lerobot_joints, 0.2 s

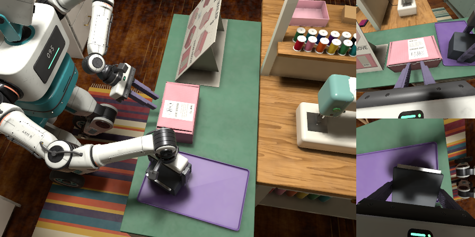R joints 89 27 -74 46 -102 101 131, 623 -290 31, 0 0 -100, -92 40 0, 120. L joints 123 0 -111 101 -106 73 107, 521 -55 109, 71 1 -71, 2 -100 1, 33. Torso joints 216. Base. Camera 737 -615 1016, -11 48 -87, 98 18 -2
{"right_j1.pos": 88.7, "right_j2.pos": 26.5, "right_j3.pos": -73.5, "right_j4.pos": 45.8, "right_j5.pos": -102.1, "right_j6.pos": 100.6, "right_j7.pos": 131.4, "right_grip.pos": 94, "left_j1.pos": 123.1, "left_j2.pos": -0.4, "left_j3.pos": -111.1, "left_j4.pos": 100.9, "left_j5.pos": -106.1, "left_j6.pos": 72.9, "left_j7.pos": 107.2, "left_grip.pos": 26, "t1.pos": 215.6, "forward.pos": 0.0, "left.pos": 0.0, "turn_left.pos": 0.0}

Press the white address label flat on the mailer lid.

{"right_j1.pos": 88.8, "right_j2.pos": 26.4, "right_j3.pos": -73.5, "right_j4.pos": 45.4, "right_j5.pos": -102.1, "right_j6.pos": 100.7, "right_j7.pos": 131.1, "right_grip.pos": 86, "left_j1.pos": 122.7, "left_j2.pos": -1.1, "left_j3.pos": -110.0, "left_j4.pos": 93.6, "left_j5.pos": -103.9, "left_j6.pos": 72.3, "left_j7.pos": 100.2, "left_grip.pos": 26, "t1.pos": 215.6, "forward.pos": -0.1, "left.pos": 0.0, "turn_left.pos": 0.0}
